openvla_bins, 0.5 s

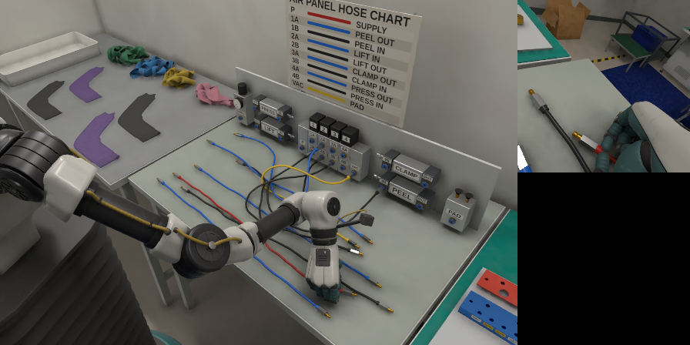R 189 295 983, 28 77 57, -27 63 -73, 0, tips 18 35 105, 19 51 106, 7 44 71, -10 41 63, -21 39 56. Base. Camera 854, -7 -77 -63

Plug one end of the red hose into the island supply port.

126 110 114 128 128 128 0 127 124 132 127 131 132 128 128 125 128 129 125 127 128 126 128 128 128
